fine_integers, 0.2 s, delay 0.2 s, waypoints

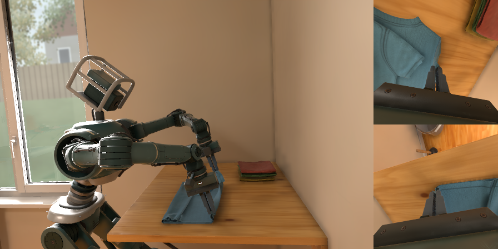R 499 -187 49, 29 0 -96, -96 0 -29, 4. L 500 137 104, 30 1 -95, 95 0 30, 4. Base. Camera 578 -1118 451, -15 98 -11, 99 15 -6
49876,-18687,4856,-20618,20620,-3109,375,50001,13727,10437,20564,20603,3251,417,0,0,0

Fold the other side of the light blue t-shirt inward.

48281,-18658,4631,-19906,19902,-4261,0,44974,13690,9478,19873,19902,4391,555,-27,1,0
